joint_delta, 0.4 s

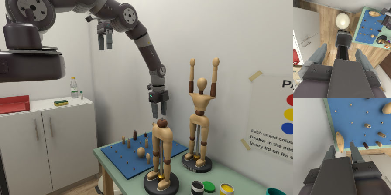R joints -1 60 35 51 -1 30 91, 552 -183 145, 7 -1 -100, -100 -2 -7, 49. L joints -14 10 6 108 0 56 14, 401 104 490, 0 0 -100, 0 -100 0, 94. Torso joints 856. Base. Camera 24 -757 400, 60 77 -21, 79 -61 0

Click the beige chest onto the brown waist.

R475623447407499514539500 L500499500501501500499500 B500500500
